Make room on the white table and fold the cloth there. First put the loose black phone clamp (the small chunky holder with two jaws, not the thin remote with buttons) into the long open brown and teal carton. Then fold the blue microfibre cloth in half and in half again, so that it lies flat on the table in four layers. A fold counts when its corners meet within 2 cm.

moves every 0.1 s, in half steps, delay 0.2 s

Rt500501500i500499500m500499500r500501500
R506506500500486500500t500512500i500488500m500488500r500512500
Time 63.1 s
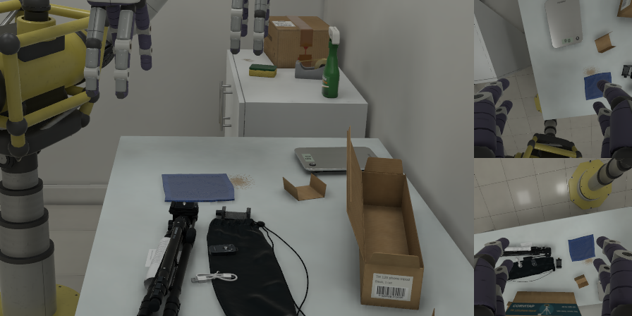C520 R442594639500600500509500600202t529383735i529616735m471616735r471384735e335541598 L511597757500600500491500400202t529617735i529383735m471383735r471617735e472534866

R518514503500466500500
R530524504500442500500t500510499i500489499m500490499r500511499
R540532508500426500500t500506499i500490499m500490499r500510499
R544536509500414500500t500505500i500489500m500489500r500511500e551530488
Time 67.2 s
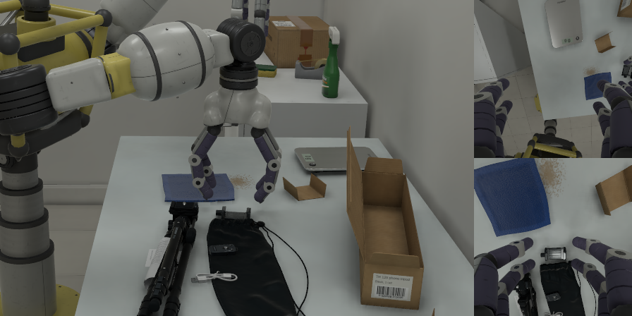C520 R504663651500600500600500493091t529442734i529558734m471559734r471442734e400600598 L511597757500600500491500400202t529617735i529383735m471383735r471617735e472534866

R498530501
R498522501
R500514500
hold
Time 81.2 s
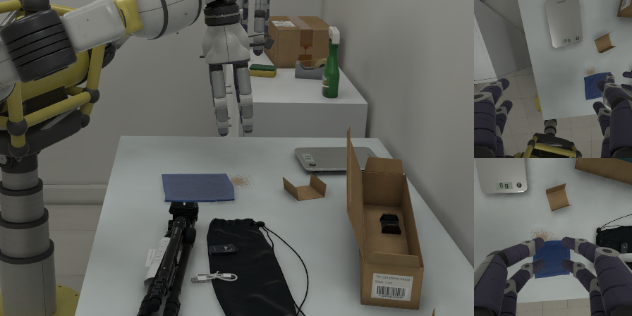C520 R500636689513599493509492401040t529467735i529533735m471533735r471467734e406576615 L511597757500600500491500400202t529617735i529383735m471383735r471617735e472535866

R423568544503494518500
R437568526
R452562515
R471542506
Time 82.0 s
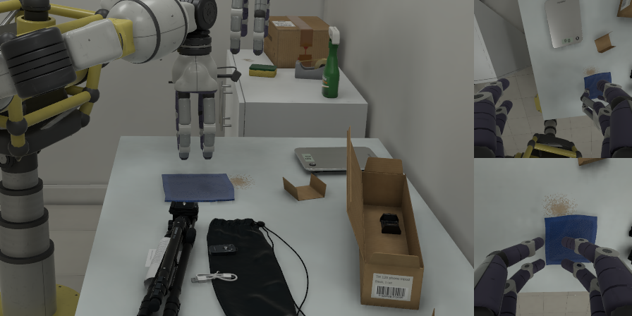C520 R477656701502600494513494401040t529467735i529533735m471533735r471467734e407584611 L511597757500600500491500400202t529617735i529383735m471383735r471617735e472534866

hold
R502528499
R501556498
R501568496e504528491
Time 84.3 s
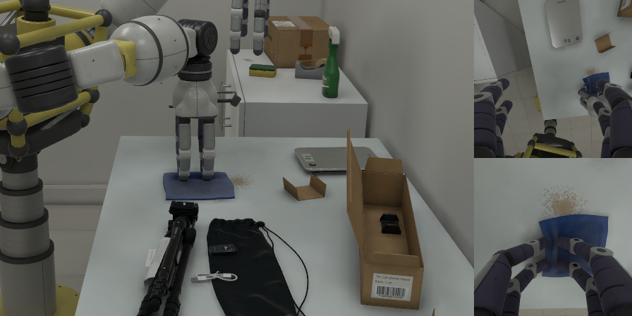C520 R478671700501600495514495401015t529479734i529520735m471522735r471478734e408591609 L511597757500600500491500400202t529617735i529383735m471383735r471617735e472535866

Rt500505500i500495500m500495500r500505500
Rt500505500i500495500m500495500r500505500
Rt500505500i500495500m500495500r500505500
R500506500t500506500i500499500m500495500r500505500
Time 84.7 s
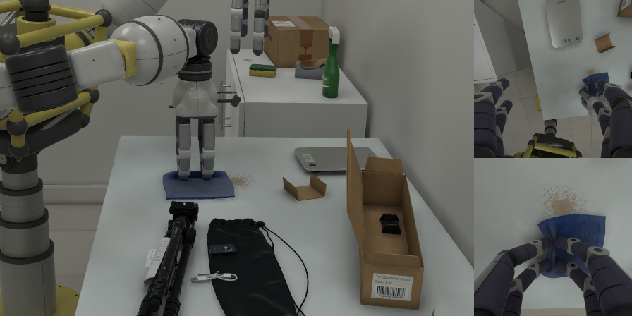C520 R478671700501600494514494401004t529486735i529515735m471516734r471483734e408591609 L511597757500600500491500400202t529617735i529383735m471383735r471617735e472535866

Rt500502500m500494500r500506500
R500506500t500501499m500498499r500506499
R500506500t500503499i500497499m500497499r500503499
Rt500512495i500485494m500484493r500515493
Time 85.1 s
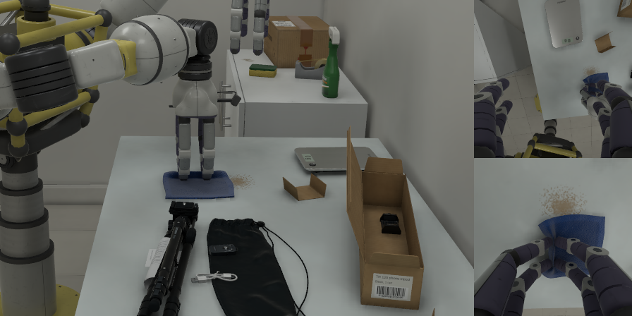C520 R478671700501600494514494401004t529487736i529516736m471515736r471486736e408591609 L511597757500600500491500400202t529617735i529383735m471383735r471617735e472535866

R498504501t500521491i500472487m500472487r500527487
Rt500527487i500463481m500462481r500536481
Rt500526487m500463481r500536481
R500504500
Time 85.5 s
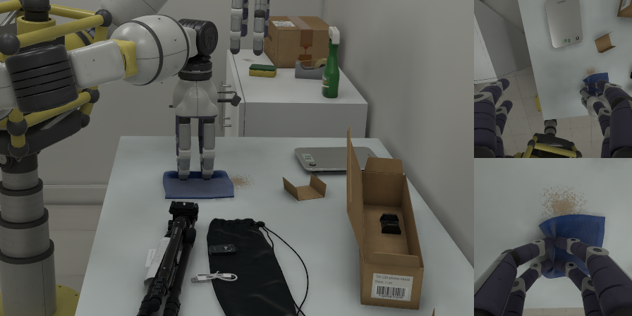C520 R477671700501600494514494401001t529490735i529516735m471514735r471487735e408591609 L511597757500600500491500400202t529617735i529383735m471383735r471617735e472535866

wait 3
R501494496509500502500
R502484491515500502500
R503474481524502504500
R504468476528500505500
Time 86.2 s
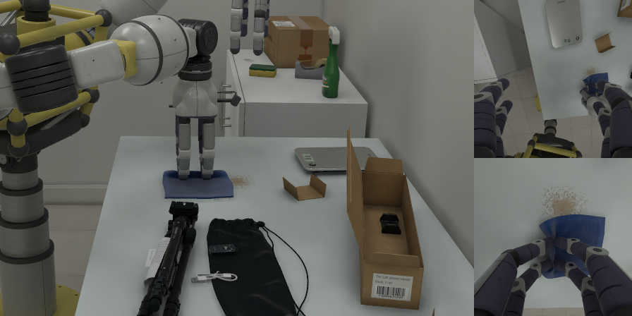C520 R478670700500600498514498401001t529490735i529516735m471514735r471487735e406592606 L511597757500600500491500400202t529617735i529383735m471383735r471617735e472535866

R506470461530500504500
R506476453530500504500
R507480442533502505500
R509486442533502505500
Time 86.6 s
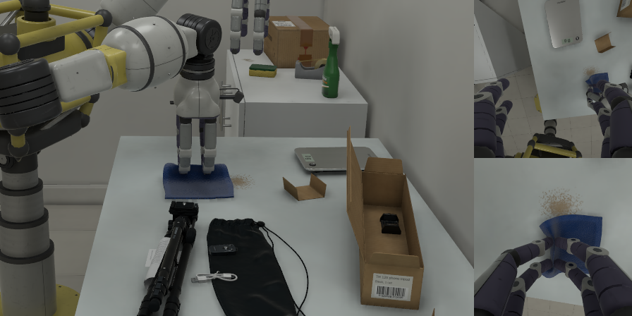C520 R478664695498599516514516402000t529489735i529516735m471513735r471487735e398600596 L511597757500600500491500400202t529617735i529383735m471383735r471617735e472535866

R510494439533502505500
R507502444530500504500e456544460
R507508450528500505500e462546467
R507512457526500505500e468544474
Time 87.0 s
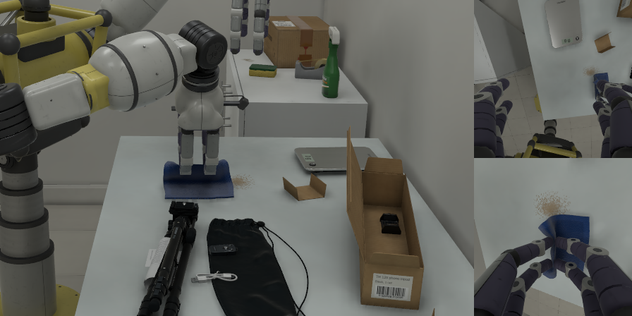C520 R480662684495592538513538409000t529489735i529515735m471513735r471487735e388610586 L511597757500600500491500400202t529617735i529383735m471383735r471617735e472535866

R504518463526500505500e475552478
R503518472524500504500e474546480
R501524481522502504500
R506514490519502503500
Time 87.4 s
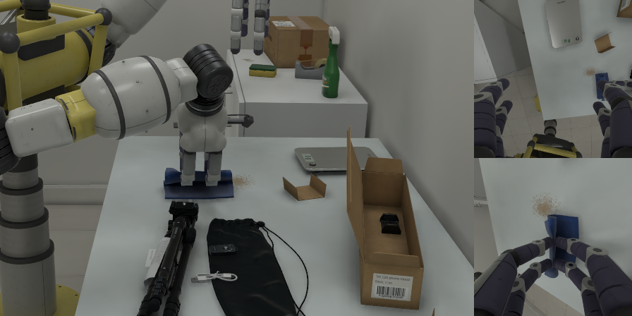C520 R481663676492583555512556418000t529489735i529515735m471513735r471486735e382620581 L511597757500600500491500400202t529617735i529383735m471383735r471617735e472535866

R499508496
R500506500
R500500500500500500500
hold
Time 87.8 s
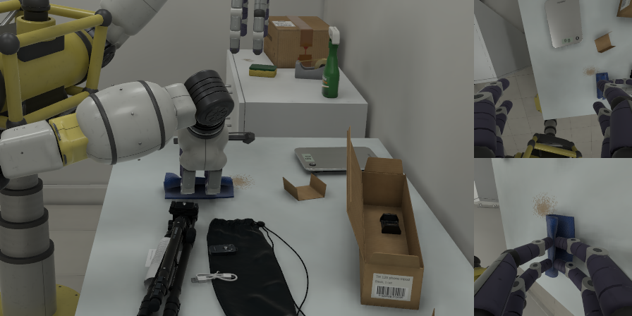C520 R481666675491576564510564424000t529489735i529515735m471513734r471486735e380624580 L511597757500600500491500400202t529617735i529383735m471383735r471617735e472535866

hold
hold
hold
hold
Rt500521489i500468485m500469485r500532484
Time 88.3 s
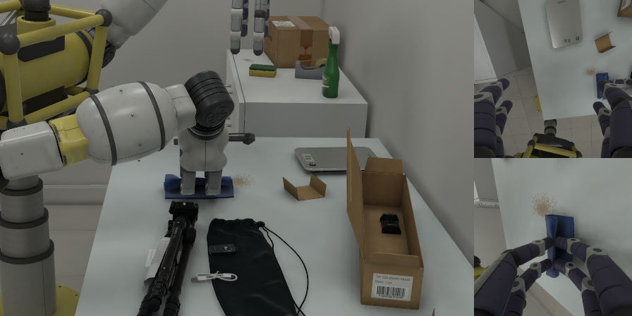C520 R481666675491577564510564424000t529489735i529515735m471513734r471486735e380624580 L511597757500600500491500400202t529617735i529383735m471383735r471617735e472535866

Rt500508494i500484492m500486492r500515491
Rt500493499i500501499m500503499r500497498
Rt500490500i500507500m500509500r500492499
Rt500490500i500509501m500510501r500492500
Rt500494500i500507501
Rt500499500i500502500m500502500r500498500
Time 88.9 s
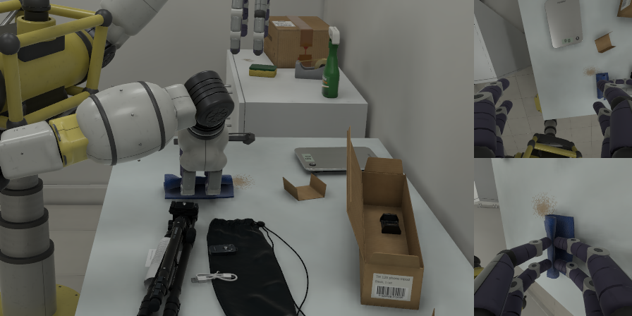C520 R481666675491577564510564424012t529481734i529518734m471518734r471481734e380624580 L511597757500600500491500400202t529617735i529383735m471383735r471617735e472535866

hold
Rm500499500
hold
hold
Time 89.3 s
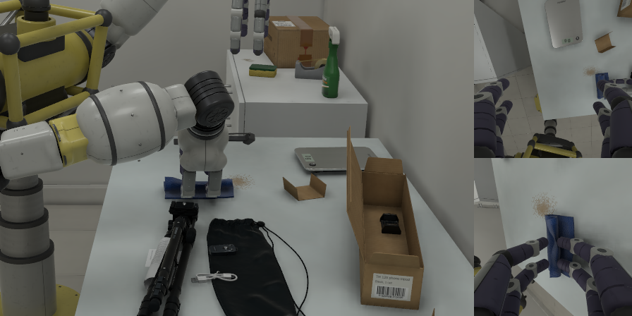C520 R481666675491577564510564424019t529478734i529522734m471522734r471478734e380624580 L511597757500600500491500400202t529617735i529383735m471383735r471617735e472535866

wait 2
R501494489t500497500i500503500m500503500r500497500
R504486476t500489500i500511500m500511500r500490500
R505474465497504505500t500490500
R505468465491512511500
R504464476481528520500i500502500
R504464491470542527500
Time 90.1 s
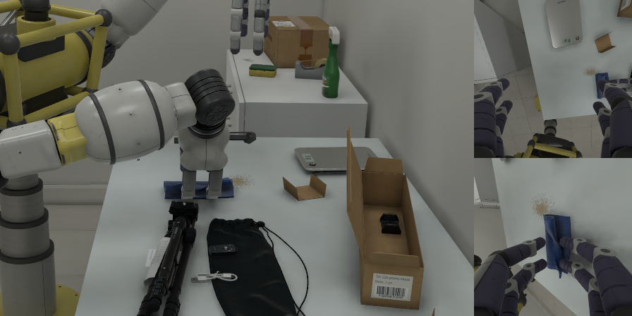C520 R482663670491577563507564423038t529468735i529532734m471532734r471469734e380622580 L511597757500600500491500400202t529617735i529383735m471383735r471617735e472535866

R508468506467548530500e521418523 Le500500500
R515474517465552530500
R522486521466552526500
R525494524465554524500
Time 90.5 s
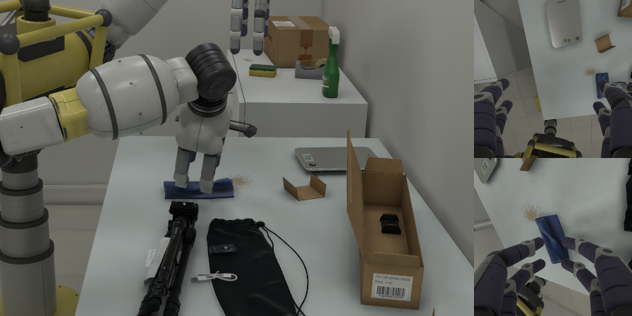C520 R483656668492586550472547416040t529467735i529533734m471533734r471468734e384607584 L511597757500600500491500400202t529617735i529383735m471383735r471617735e472535866

R526500526466556520500
R526500528467556515500
R526500526468556513500e535434551
R528502525468558511500
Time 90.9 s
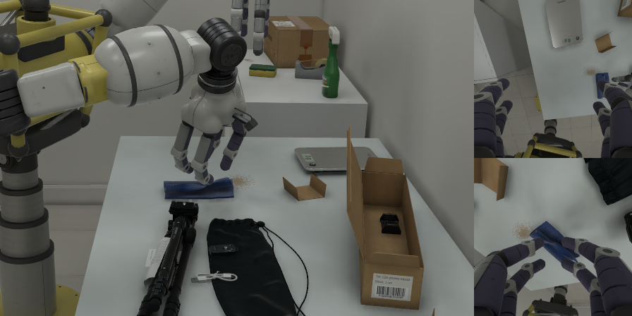C520 R488656671492595532434519427040t529467735i529533734m471533734r471468734e392594593 L511597757500600500491500400202t529617735i529383735m471383735r471617735e472535866

R526502526469558507500
R526502526468558505500
R523500523471550502500
R517502518477540500500
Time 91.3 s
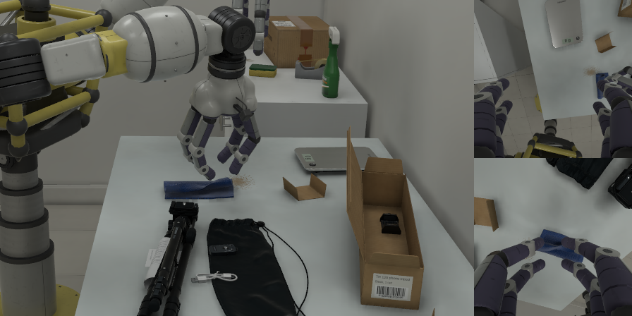C520 R494657676494599513409499459040t529467735i529533734m471533734r471468734e400582605 L511597757500600500491500400202t529617735i529383735m471383735r471617735e472535866

R511502511485526498500
R506500507493514498500
hold
R500502500499500498500
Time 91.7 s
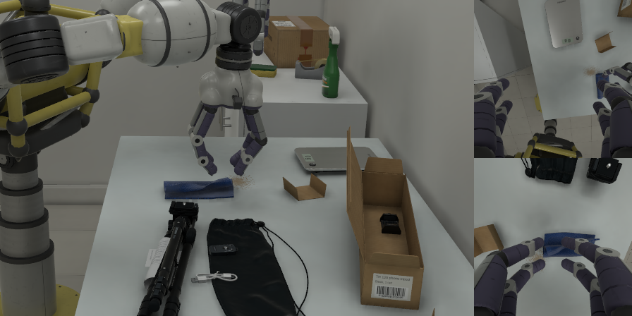C520 R497657678494600500401494485040t529467735i529533734m471533734r471468734e404576613 L511597757500600500491500400202t529617735i529383735m471383735r471617735e472535866

hold
hold
R487498512506500500500
R470498525512500499500e478502475
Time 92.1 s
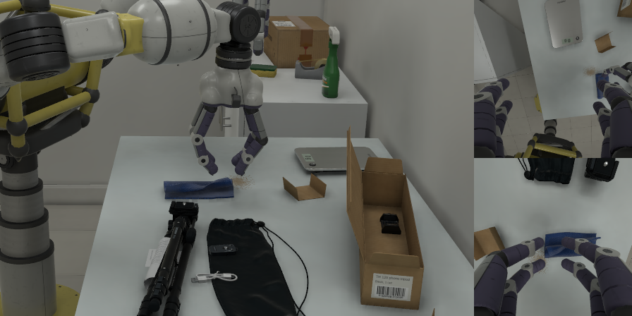C520 R497657678495600499401495486040t529467735i529533734m471533734r471468734e404576613 L511597757500600500491500400202t529617735i529383735m471383735r471617735e472535866

R454498538518500497500e466508460
R446500544522500496500e460512453
R442510547520500499500
R446520544516500500500
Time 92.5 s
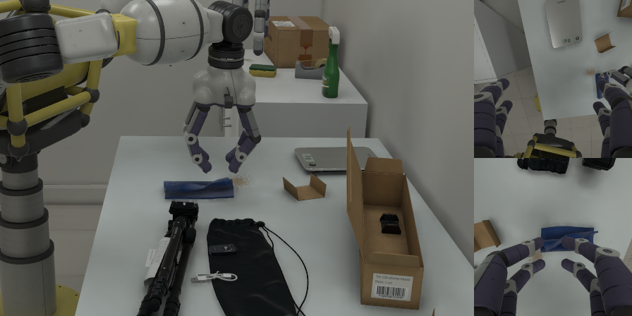C520 R491657685497600507401498486040t529467735i529533734m471533734r471468734e398577606 L511597757500600500491500400202t529617735i529383735m471383735r471617735e472535866

R455528539513500501500
R467530530507500502500
R480524518
R490514509
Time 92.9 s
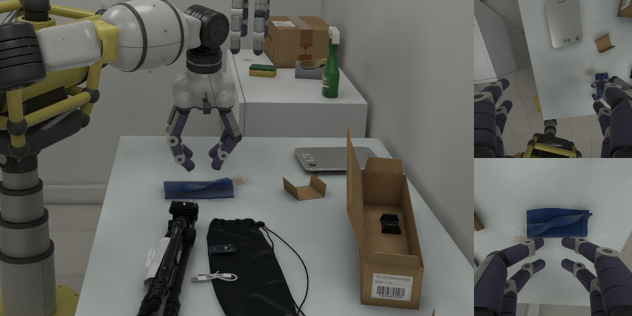C520 R481661694499599516401501486040t529467735i529533734m471533734r471468734e394580601 L511597757500600500491500400202t529617735i529383735m471383735r471617735e472535866

R495506504
hold
hold
hold
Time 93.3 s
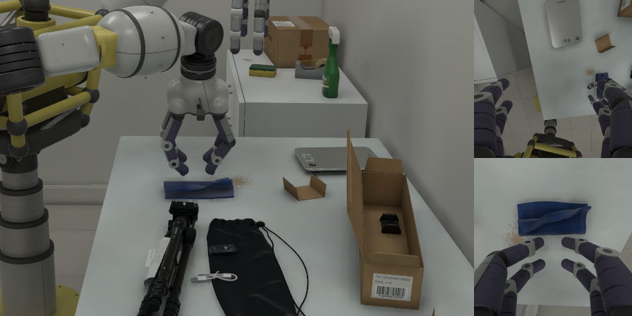C520 R479664696498599517401500486040t529467735i529533734m471533734r471468734e395581600 L511597757500600500491500400202t529617735i529383735m471383735r471617735e472535866

R512506507t500490500i500510500m500510500r500490500
R527512513
R532518512
R528518503
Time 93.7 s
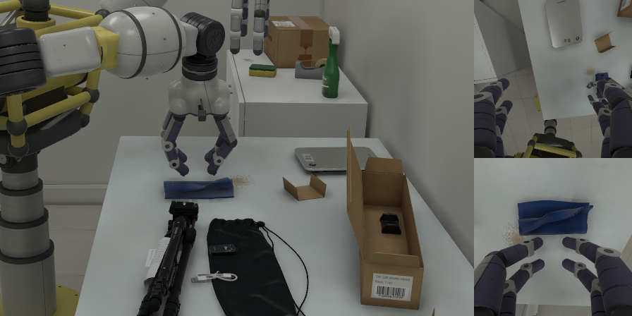C520 R481665697497598517401500486055t529459735i529540734m471540734r471461734e397582602 L511597757500600500491500400202t529617735i529383735m471383735r471617735e472535866

R518512491
R509506481r500499500
R506502476
R504502476
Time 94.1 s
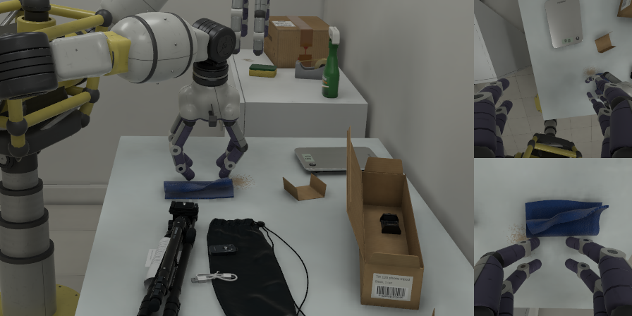C520 R485667696497598517401499486060t529457735i529543734m471543734r471458734e399584603 L511597757500600500491500400202t529617735i529383735m471383735r471617735e472535866

R504504478
R502504479
R504504476e490496493
R503502474
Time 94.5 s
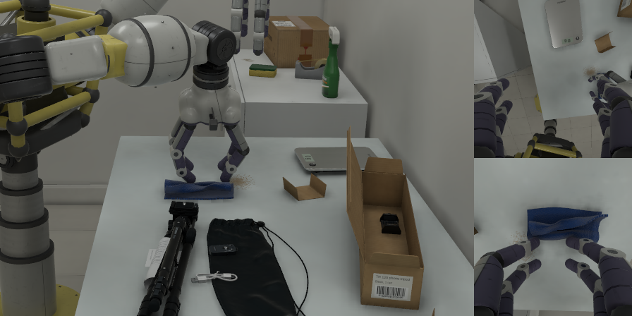C520 R486668691497598517401500486060t529457735i529543734m471543734r471457734e398585601 L511597757500600500491500400202t529617735i529383735m471383735r471617735e472535866

R503500474
R503502474
R505502474
R505500472
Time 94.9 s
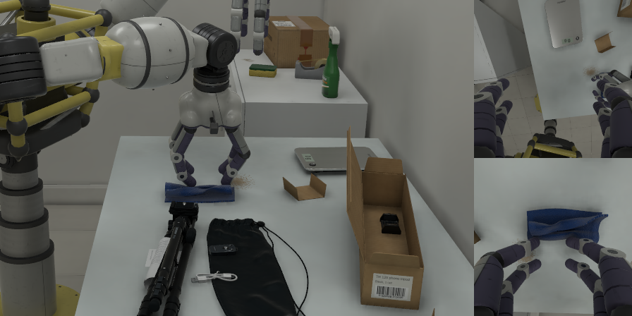C520 R487668686498598517401500486060t529457735i529543734m471543734r471457734e395585599 L511597757500600500491500400202t529617735i529383735m471383735r471617735e472535866

R505498472
R503498472
R505496474
R505490474t500505500i500494500m500494500r500505500
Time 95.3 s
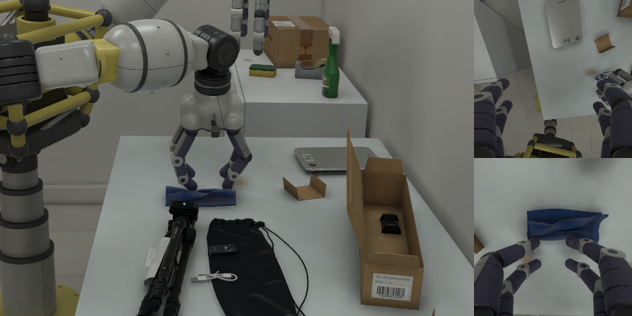C520 R487668680498598517401500486060t529457735i529543734m471543734r471457734e394586597 L511597757500600500491500400202t529617735i529383735m471383735r471617735e472535866

R508476477496500499500i500490500m500490500r500510500
R512464484491500498500t500505500i500495500m500495500r500504500
R523456502484500500500t500505500i500495500m500495500r500505500
R531456516480500501500t500505500r500503500
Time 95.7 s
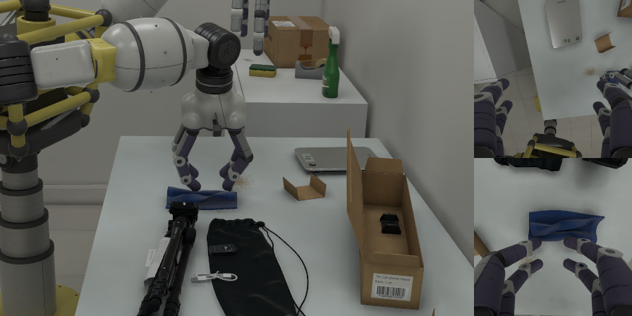C520 R489664675498599516401500486047t529462734i529535734m471535734r471464734e393585597 L511597757500600500491500400202t529617735i529383735m471383735r471617735e472535866

R536470525478500504500t500507498i500488497m500487497r500513497
R531482522481500505500t500501500i500499500m500499500r500501500
R523494516487500504500
R513498509492500500500
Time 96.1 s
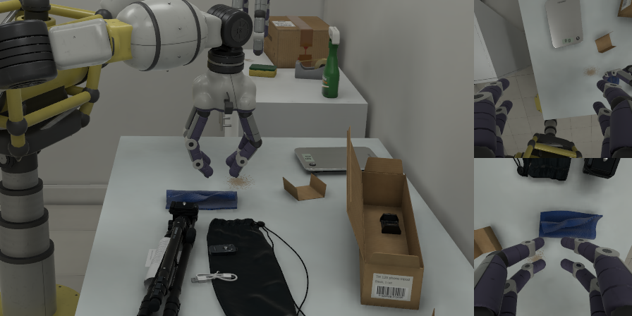C520 R495658678496600504401497486034t529469733i529528733m471528733r471472733e399579606 L511597757500600500491500400202t529617735i529383735m471383735r471617735e472535866

Rr500498501
hold
hold
L500500500
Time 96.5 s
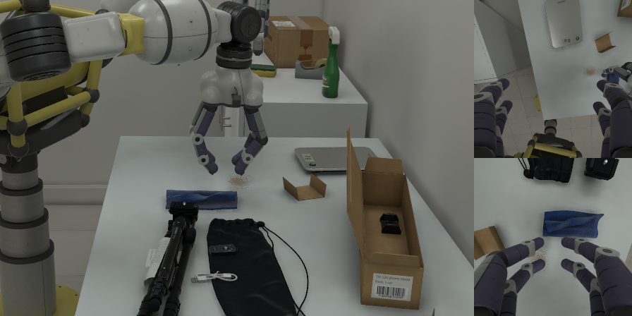C520 R497657679495600499401495486039t529467734i529532734m471532734r471467735e405576613 L511597757500600500491500400202t529617735i529383735m471383735r471617735e472535866

R499498498500496500500t500505500i500495500m500495500r500506500
R492500492503474503500t500512500i500489500m500488500r500512500e499504496
R486502485505452509500t500512500i500489500r500513500
R480504479505440511500t500511500i500488500m500488500r500512500
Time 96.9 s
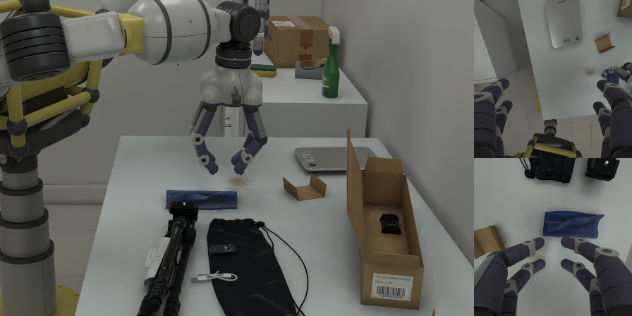C520 R497657679495600499401495484034t529470734i529530734m471530734r471470735e404576613 L511597757500600500491500400202t529617735i529383735m471383735r471617735e472535866

R480504479505438511500t500505498i500492497m500492497r500509497
R478504479505440511500t500504500i500496500m500496500r500504500
R480504481505440511500t500506498i500492497m500492497r500509497
R480504481505440511500t500513495i500483493m500483493r500518492e508516498
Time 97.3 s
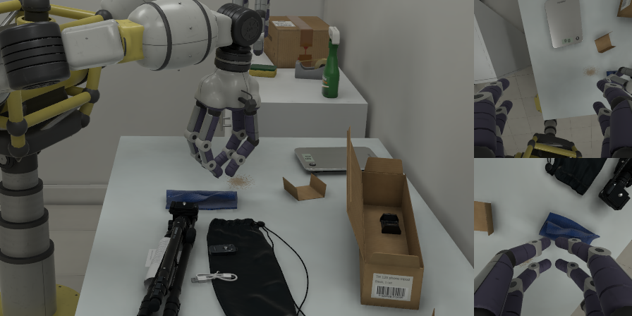C520 R492657675487599499421490440007t529483733i529516733m471516733r471484733e405582610 L511597757500600500491500400202t529617735i529383735m471383735r471617735e472535866

R480502481503440512500t500501500i500498500m500498500r500503499e506510500
R478502481503440512500t500499501i500500501m500499500r500501500e505504503
R478504481503438512500t500496502i500504502m500504502r500497502e498484507
R480506481503440512500i500504502m500504502r500495502e496476509
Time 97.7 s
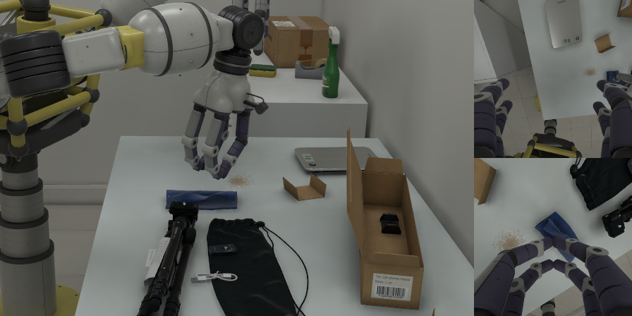C520 R487658670481598496455488412000t529487733i529512732m471512733r471489733e405584609 L511597757500600500491500400202t529617735i529383735m471383735r471617735e472534866

R481500483505440511500m500503502e493464512
R479502483505440511500t500499501e492472508
R480504481505444509500e488464510
R486518487502464506500e493478506
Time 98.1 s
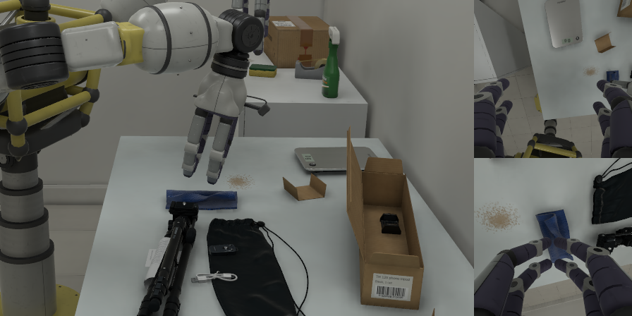C520 R484659667477597491492489401005t529485734i529515734m471516734r471485734e404580610 L511597757500600500491500400202t529617735i529383735m471383735r471617735e472534866

R495528495501486502500e501496502
R500540500e508516498
R502542499e505518495
R500528500
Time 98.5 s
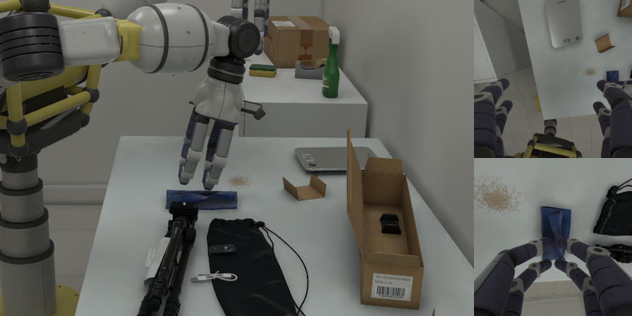C520 R481663665476596487515491402006t529484735i529515734m471516735r471484734e403576611 L511597757500600500491500400202t529617735i529383735m471383735r471617735e472534866

R498516501
R500510500500500500500
R500512500
hold
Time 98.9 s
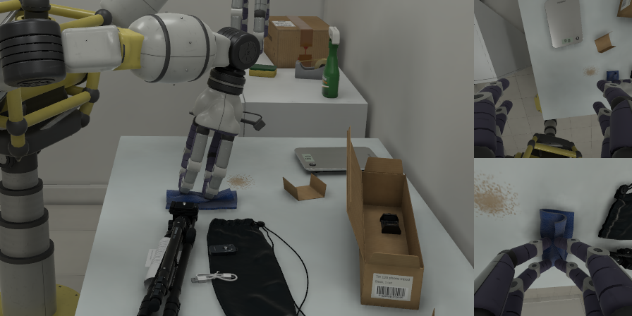C520 R481668665476596487514491401005t529485735i529515734m471516735r471484734e404579610 L511597757500600500491500400202t529617735i529383735m471383735r471617735e472535866

hold
hold
R501506496t500496500i500503501m500502500r500498500
R500506494502500501500t500493500i500506501m500505500r500495500
R502506493t501492501i500507501
